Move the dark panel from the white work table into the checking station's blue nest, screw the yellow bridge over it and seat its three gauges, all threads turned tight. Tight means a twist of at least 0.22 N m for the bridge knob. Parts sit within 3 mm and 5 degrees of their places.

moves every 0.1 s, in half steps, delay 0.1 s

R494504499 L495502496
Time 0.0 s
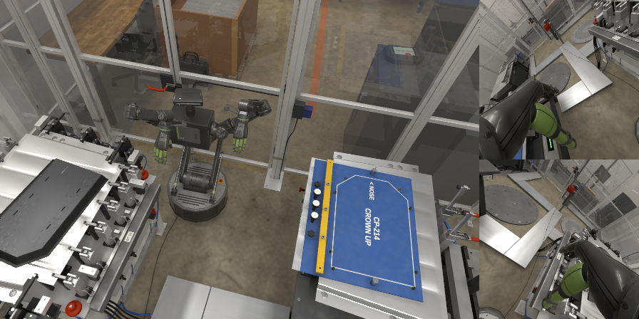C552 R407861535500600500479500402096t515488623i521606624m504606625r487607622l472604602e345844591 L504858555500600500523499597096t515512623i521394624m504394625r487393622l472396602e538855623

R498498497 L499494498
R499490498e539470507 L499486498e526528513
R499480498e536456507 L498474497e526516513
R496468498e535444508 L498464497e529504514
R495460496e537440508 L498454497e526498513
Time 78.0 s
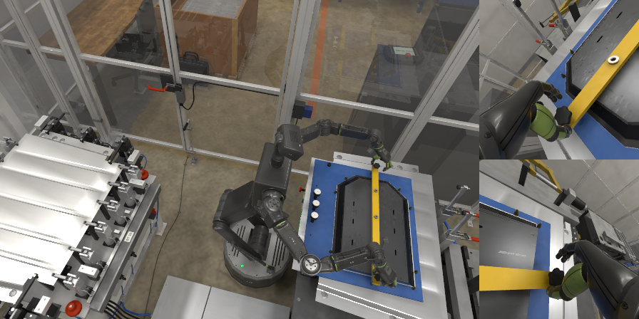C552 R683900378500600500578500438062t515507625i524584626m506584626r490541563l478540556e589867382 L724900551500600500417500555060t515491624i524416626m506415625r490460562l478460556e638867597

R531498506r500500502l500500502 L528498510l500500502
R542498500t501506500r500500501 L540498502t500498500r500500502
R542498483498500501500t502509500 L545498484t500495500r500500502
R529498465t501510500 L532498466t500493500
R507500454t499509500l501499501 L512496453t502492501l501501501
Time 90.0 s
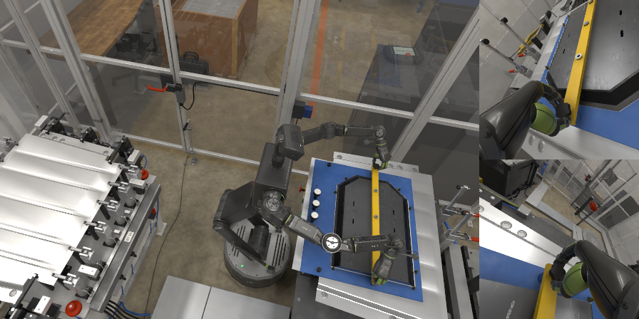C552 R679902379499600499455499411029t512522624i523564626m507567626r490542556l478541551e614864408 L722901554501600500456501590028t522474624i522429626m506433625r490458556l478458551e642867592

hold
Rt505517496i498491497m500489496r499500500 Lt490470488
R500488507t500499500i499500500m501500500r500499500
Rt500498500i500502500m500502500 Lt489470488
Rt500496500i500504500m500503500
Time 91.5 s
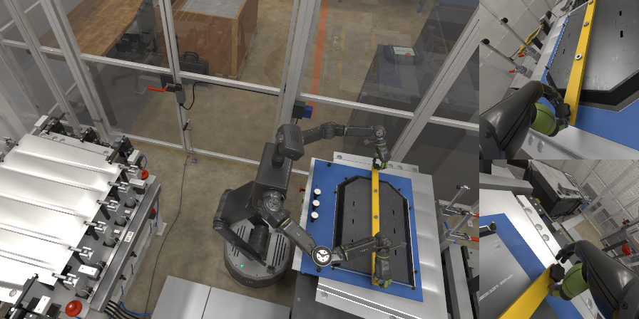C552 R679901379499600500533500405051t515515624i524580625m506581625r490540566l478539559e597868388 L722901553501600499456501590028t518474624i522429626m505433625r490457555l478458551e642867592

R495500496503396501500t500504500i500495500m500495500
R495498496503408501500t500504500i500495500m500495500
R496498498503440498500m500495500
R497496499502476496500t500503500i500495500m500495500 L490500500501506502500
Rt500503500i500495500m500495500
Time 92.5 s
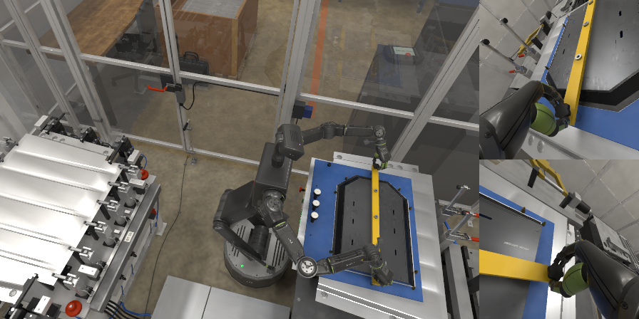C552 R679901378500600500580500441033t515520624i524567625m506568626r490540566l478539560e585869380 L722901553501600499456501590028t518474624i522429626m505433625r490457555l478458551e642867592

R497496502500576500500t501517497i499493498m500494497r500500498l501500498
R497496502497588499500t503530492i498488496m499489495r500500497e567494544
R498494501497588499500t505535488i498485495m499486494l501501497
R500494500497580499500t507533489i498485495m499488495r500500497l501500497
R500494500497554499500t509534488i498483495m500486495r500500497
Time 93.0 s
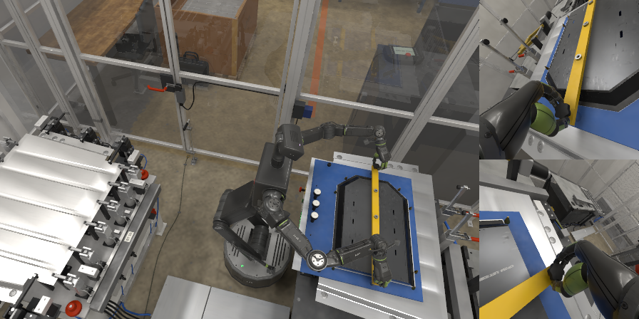C552 R679902379499600501519501402026t510523624i524565625m506564624r490540563l479540557e599868390 L722901553501600499457501590028t518474624i522429626m505433625r490457555l478458551e642867592

R499492498497524499500r500500497l500500498
Rt511534488r500500497l500500498
R499494498t512534488i497484494l500500498
Rr500501497l500501498
R500494500499518498500
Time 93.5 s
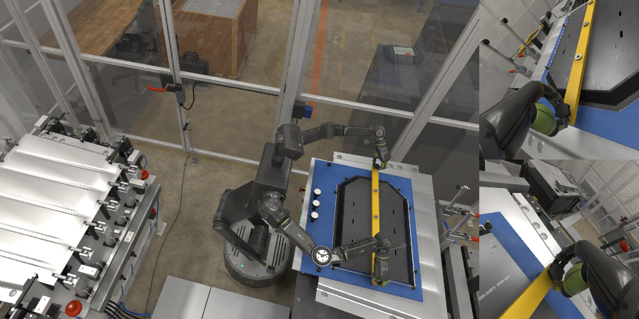C552 R678902379499600500509500400026t510523624i525565625m506564625r490540559l479540553e601868392 L722901553501600499457501590028t518474624i522429626m505433625r490457555l478458551e642867592

R502494499499546498500
R502494499499562498500t512535487r499501499l500501498
R500492500499564498500
R500492500499548498500t515535487r500501499
hold
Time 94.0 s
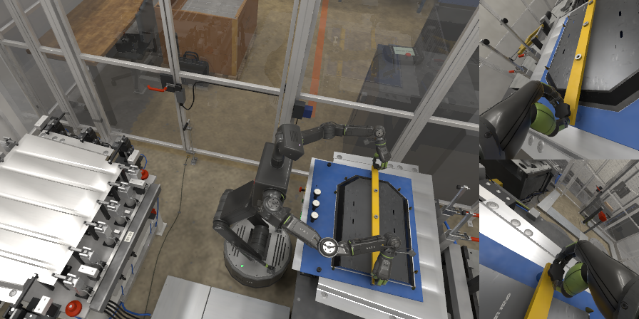C552 R678902379499600500464500407026t508524624i525564625m506565625r490541557l478541551e612865404 L722901553501600499457501590028t518474624i522429626m505432625r490457555l478458551e642867592

R499492498t517535487i497484494m499485493r500502499l500501500
hold
Rt515531490i497485495m499486494 Lt493472490i500520494m500512496
Rt508515497i498493498m500494498r500499500 Lt494488496i500509498m500506498
Rt500499500i500501500m500501500l500499500 Lt500501500i500499500m500499500
Rt500497500i500503500m500503500 Lt499503500i500497500m500498500
Rt501496500i500505500m500504500 Lt499505500i500496500m500496500
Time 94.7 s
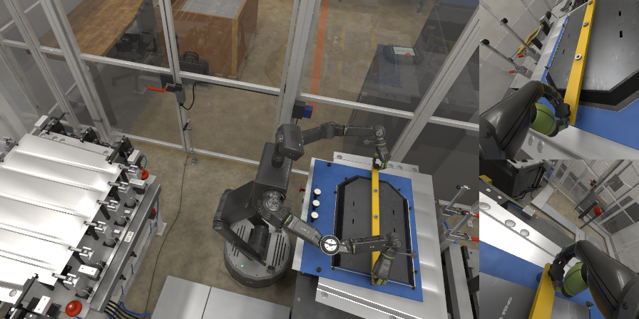C552 R678902379499600500462500408029t507522624i525566625m506566625r490542556l478542551e612865405 L722901553500600499457501590031t518475624i523427626m505431625r490457555l478458551e642867592

Rt504490500i500513500m500513500r500499502l500500501 Lt499514500i500489500m501488500r500501502l500501501
Rt507487500i500514500m500516500r500499506l500500503 Lt498512500i500488499m501486499r500502506l501502505
Rt506491500i499511500m500512500r500499505l501497504 L497498499i501494499m501490499r500501505l500502504
Rt504497500m500505500l501498505 Li501500499m500497500r500501507l500500505
Rt502502500r500500502l501500503 Lt499500500i501503500m500501500l500501504
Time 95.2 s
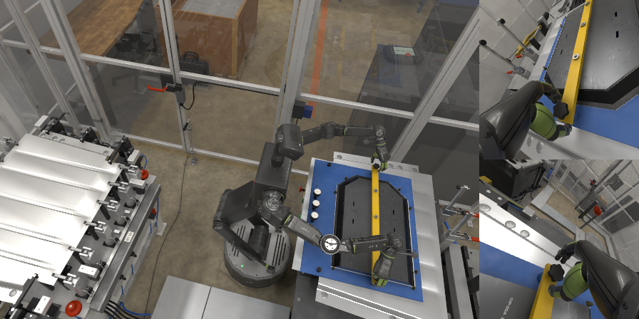C552 R679901379500600500462500408057t514509624i524581625m506582625r490541561l478540554e613864405 L721901554500600500459500591057t516488624i523415625m506416625r490459561l478460555e642867591

Rr500500502l500500503 Lr500501504l501501504
Rr500500502 Lm500501500r500500502
Rr500500502l500500502
Rr500500502l501500502 Lr500500501
Rr500500502
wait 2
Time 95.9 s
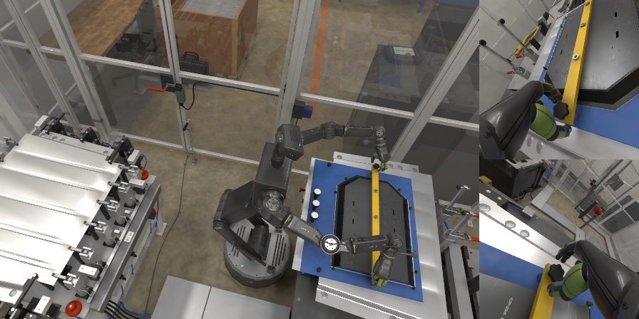C552 R679901379499600500462500408055t515512624i524582625m506582625r490541566l479539560e613864405 L721901554500600500459500591055t516488624i524418625m506418625r490460566l479461559e642867591

hold
R497500499 L496496498
hold
L496498498
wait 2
R497498499500470500500t500501501i500499500m500498500e480504470
R497500499502434499500
R496500498503410501500m500499500
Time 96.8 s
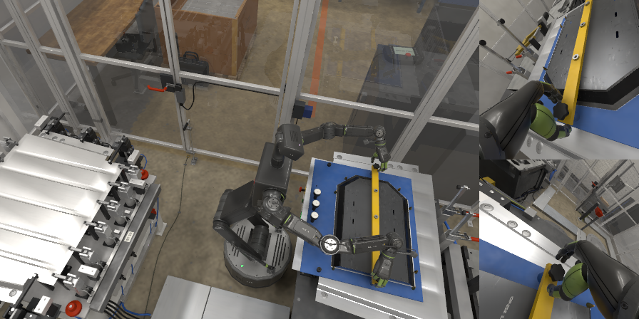C552 R679901379499600500477499403055t515512624i524581625m506582625r490541566l479539560e607866398 L721902554500600500459500591055t515488624i524418625m506418625r490460566l479461559e642867591

R496500498503398501500t500501500
R497500499503390501500e420506429
R498500501503390501500
R499498503503390501500
R499498503504390499500
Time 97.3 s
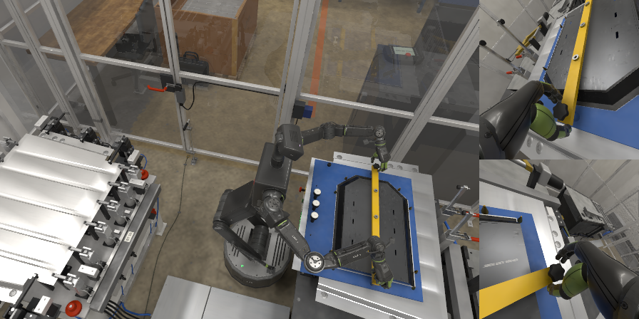C552 R679902379499600500567501426053t515513625i524581625m506581625r490541566l479539560e587869381 L721901553500600500459500591055t515488624i524418625m506418625r490460566l479461559e642867591

R498498501503396498500e456498475
R499498498503404498500t500501500i500499500m500499500
R500496500503408498500t500504500i500498500m500498500
R500498500504408499500t501516498i499492500m500492499r500500498l500500498
R499498503503410501500t500505500i500495500m500495500r500500501l500499500
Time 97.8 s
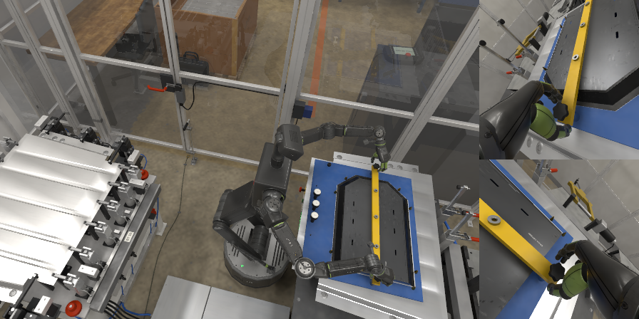C552 R679901379499600500600501509049t515515625i524579625m506580625r490541566l479539560e583869379 L721901553500600500459500591055t515488624i524418625m506418625r490460566l479461559e642867591

R499496503502414499500t500504500i500495500m500495500l500500501
R501494504501430497500t499497500i501495500m500496500l500500501
R498496504502460499500i500495500m500495500
R497496502500488500500i500495500m500495500
Rt500499500i500495500m500495500
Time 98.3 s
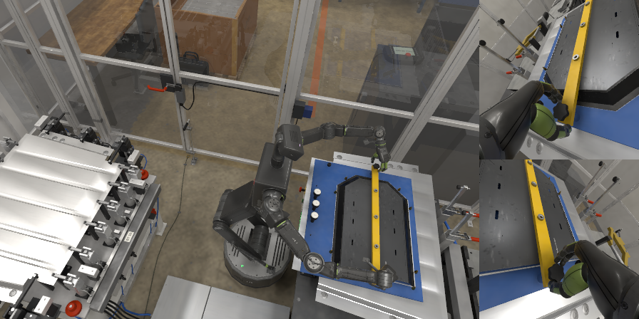C552 R680901380500600501579500562038t515518624i524570625m506571625r490541566l479539560e593867385 L721901553500600500459500591055t515488624i524418625m506418625r490460566l479461559e642867591

Ri500495500m500495500
Ri500495500m500495500
R497500499500508500500i500499500m500498500
R497500499498532501500t501511499i499495499m500496499r500500498l500500499
R496500498497556499500t502523495i498491497m500492496r500500497l501500497e456508472
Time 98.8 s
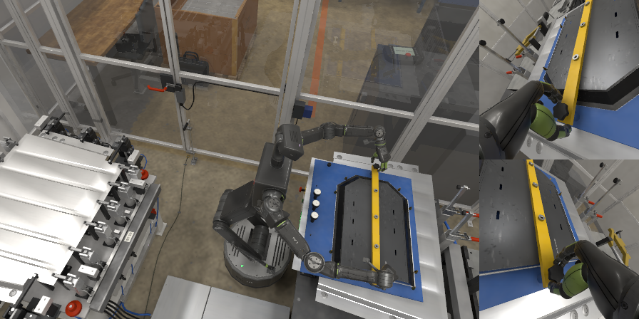C552 R680901380500600500582500558034t515517624i524566626m506566626r490541566l479539560e590868383 L721901553500600500459500591055t515488624i524418625m506418625r490460566l479461559e642867591

R496498498499576498500t503533490i498485494m499485493
R497498499499586498500t505533489i498485494m499483492r500500497
R498498501499590498500t508532490i497482494m499482493r500500497l501500497
R500496500499592498500t513531490
R499496498499592498500t516531490i497484495m499482493r500500497e516490506
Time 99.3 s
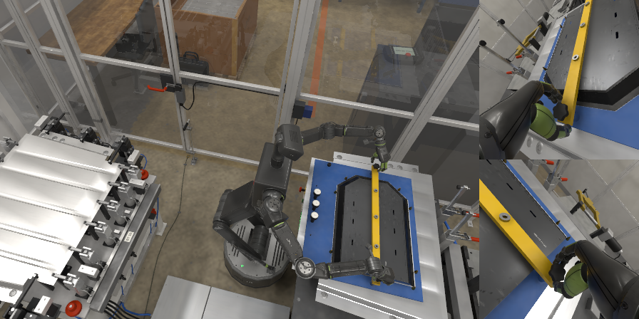C552 R679902380500600500599500489026t505523623i524562625m507566625r490540562l479539556e582868378 L721901553500600500459500591055t515488624i524418625m506418625r490460566l479461559e642867591

R497496499499590498500t519532489r500500497l500500498
R497494499499580498500t522533490m499482492l500500498
R497494499500564500500t525532490r499501497
R496494501500538500500t528532489m498481491l500501498
Rt530532489i495485494
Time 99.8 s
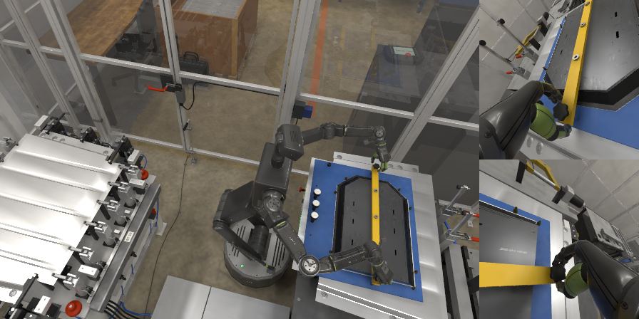C552 R680902379501600500571500430023t500525622i526560625m508565625r490541558l479539553e587867381 L721901553500600500459500591055t515488624i524418625m506418625r490460566l479461559e642867591

hold
Rr500501499l500501499
R497494502t517522495i496489496m499487495l500501500 L496494501t500501500i500499500m500499500
Rt505505500i499497499m500497499r500500501l500500501 L494482499
R497492502t500498500i500502500m500501500r500499501l500499501 L486468497
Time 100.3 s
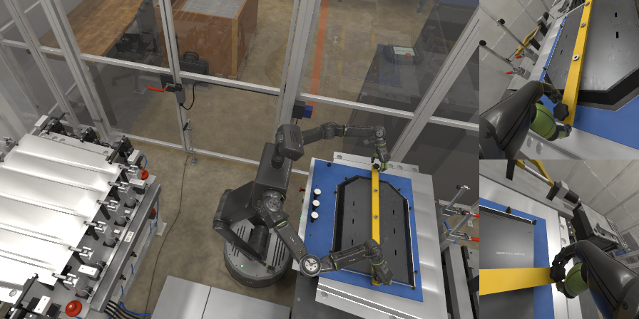C552 R680902380501600500570499429023t499525622i526561625m507566625r490542557l478541552e587867381 L721900553500600500458500591056t515489624i524417625m506417625r490460566l479461559e642867591

Rt501496500i500504500m500503500 L469454490500502500500
R497492502501504502500t503494501i500508500m500506500 L450448481500506500500
Rt509483501i499518500m500518499r500500504l500500502 L433452473500512500500
Rt513485502i499522500r500499504l501499505 L422466468500516500500e478496535
Rt511492502i498514500m499509500 L417476465498518501500
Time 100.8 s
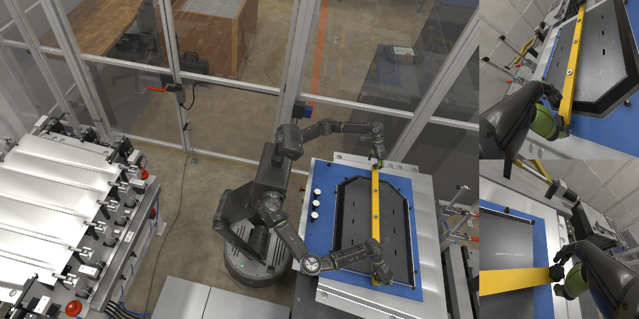C552 R679901380500600500568500427056t507510623i526579625m507582625r490540560l478540554e588867381 L707889547501600501466500594057t515489624i524417625m506417625r490460566l479461559e637865600

Rt507500501i498504500r500500502l500500503 L415482464498520501500
Rt504503500r500500502l500500503 L415486464498520501500
R496492501t502502500i499498500r500500502l500500502 L412488464498520501500
R492474506r500500502 L411492462499520503500
R483456517500494500500t501500500r500500502l501500501 L413492462498520501500
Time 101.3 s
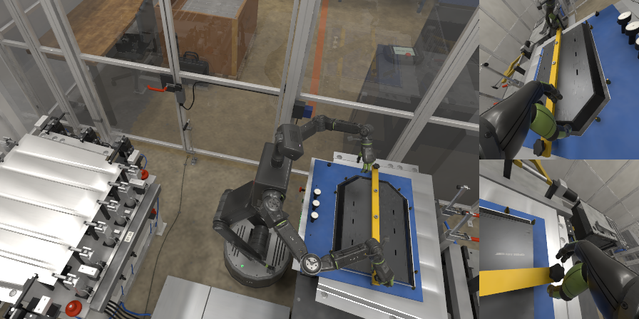C552 R679899380500600500568500427058t514511624i524583625m506583625r490540564l478539559e588866381 L684886537500600500484500599057t515489624i524417625m506417625r490460566l479461559e631866607

R465448541500478500500r500500502 L413494462498520501500
R448450562500460500500 L413496465498518501500
R432458578500440500500e442486469 L412498464498518501500e493500507
R422470588501426502500 L413498462500520500500e496498505
R418480593501420502500 L414498460500520500500e505498494
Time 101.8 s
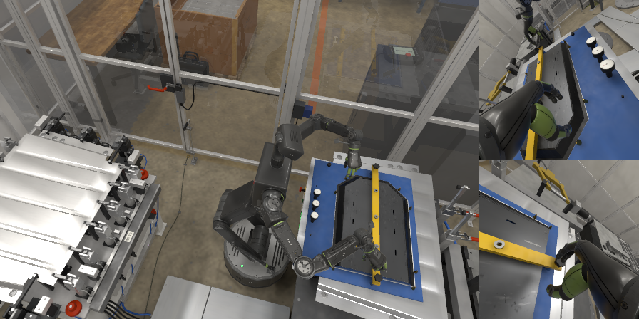C552 R665888397500600499593500462058t515510624i524583625m506583625r490540566l479539560e576862375 L661885527501600500502500600057t515489624i524417625m506417625r490460566l479461559e628866610

R419486594503420501500 L416502459499520503500e507502493
R419492597504420502500 L417504460499520503500
R419494597504420502500 L418504459498518501500
R419496597501420502500 L417506457498518501500
R420498596501420502500 L419508456500518500500
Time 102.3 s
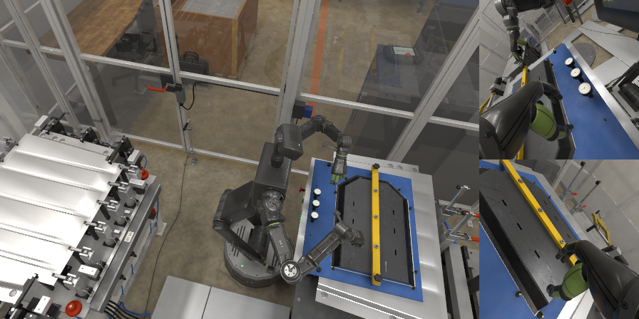C552 R643886423500600499594500534058t515510624i524583625m506583625r490540566l479539560e564862371 L638887516500600500519500598057t515489624i524417625m506417625r490460566l479461559e632867606

R423500599504420502500 L425512455500514500500
R424504601504420502500 L436514457498508501500
R423506604503418501500 L452514465
R428508603503422501500 L470510477
R437510599501434502500 L484504491
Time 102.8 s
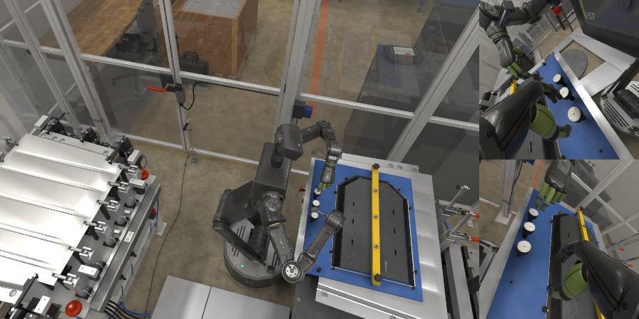C552 R623887450501600500547500588058t515510624i524583625m506583625r490540566l479539560e571866373 L624891505500600500526500596057t515489624i524417625m506417625r490460566l479461559e638870597

R446514591501450502500e564514526
R459516574501472502500e550508524
R474514554 L498498501
R488508528
hold
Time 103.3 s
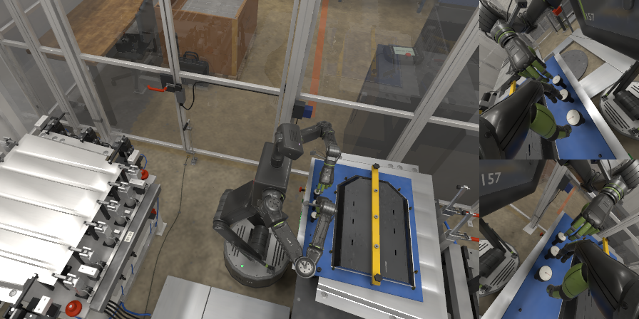C552 R614891467500600499525501597058t515510624i524583625m506583625r490540566l479539560e583868379 L623891505500600500526500597057t515489624i524417625m506417625r490460566l479461559e638870597

R497498499
hold
hold
hold
R499498503 L499500503
hold
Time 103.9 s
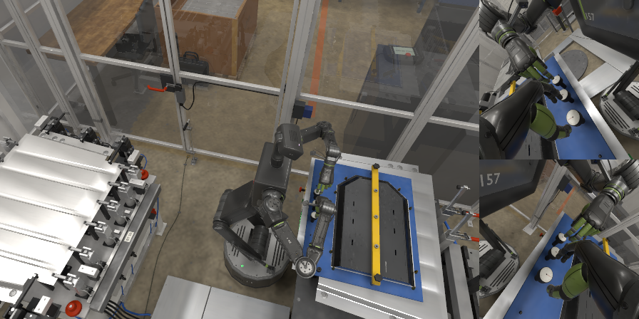C552 R614891467499600500525500597058t515510624i524583625m506583625r490540566l479539560e583868379 L623891505500600500526500596057t515489624i524417625m506417625r490460566l479461559e638870597

hold
hold
R497514502t500502500i500499500m500499500 L498512501t500498500i500501500
R497532502t500508500i500496500m500496499r500500499l500500499 L499530503t500493500i500503500m500503500r500500499
R496550505502500499500t500504500i500498500m500498499r500501500l499500500 L501550504502502499500t500496500i500502500m500501500r500500499
R495560506t500500501m500499500r500500501l500500501 L501562504t500501500m500501500r500500501
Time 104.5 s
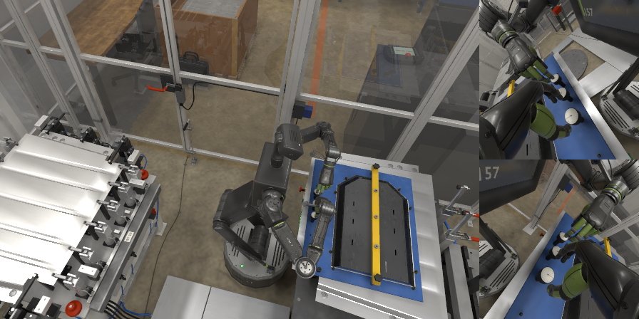C552 R614896467500600500525500597051t515514624i524581625m506581625r490540565l479539559e581872378 L624896506500600500526500596052t515485624i524419625m506418625r490460566l479461559e636873599

R496556505t500497500i500501500r500500501l500500501 L501556504r500500501
R496542505 L498542504
R497526502 L498524504
R497512499499500498500t500505500i500495500m500495500 L498512501t500495500i500505500m500505500
hold
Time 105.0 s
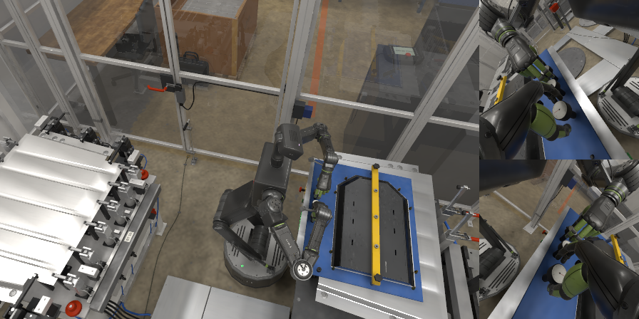C552 R614908468500600500525500597053t515513624i524581625m506581625r490540566l479539560e579877379 L624908507500600501527500596054t515488624i524419625m506418625r490460566l479461559e633878601

Rt500505500i500495500m500495500 Lt500495500i500505500
R498498501t500499500i500495500m500495500 Lt500496500i500505500m500504500
Ri500495500m500495500 Lt500496500i500505500m500504500
Ri500495500m500495500 Li500505500m500504500
Ri500496500m500495500 Lt499497500i499500500m500504500
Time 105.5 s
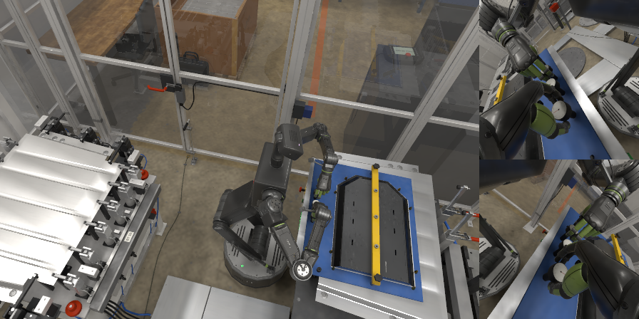C552 R614908468500600500525500597042t515515624i524572625m506572625r490540566l479539560e579877379 L624908507500600500527500596039t516480624i524426626m506426625r490460566l479461559e633878601

Ri500496500m500495500 Lt499496500i500499500m500504500
Ri500496500m500495500 Lt499500500i500502500m501500500
Ri500496500m500501500 Lt501492499i500507499m500503499r500500499
Ri500496500 Lt502486497i499511498m500507498r500500497l501500497
Ri500495500 Lt502485497
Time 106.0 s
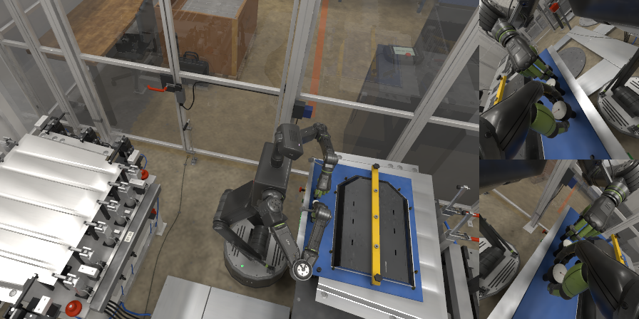C552 R614908468500600500525500597039t515514624i524567625m506569626r490540566l479539560e579877379 L624908507500600500527500596036t515479624i524427626m506428625r490460566l479461559e633878601

Rt500506499i500499499m500496499l500500499 Lt502484497i499511498m500508498r500500497
Rt501513499i499497499m500493499r500500497l501500497 Lt502484496m500508498r500500497l501499497
R498496501t501514498m500493498 L498496501t502483496r500500497
R498480501i499495499r500500497 L498480501i498511498r500500497
R500460500t501514498i499493498m500493497r500500497l501500497 L498460501t502482496r500500497l500500498
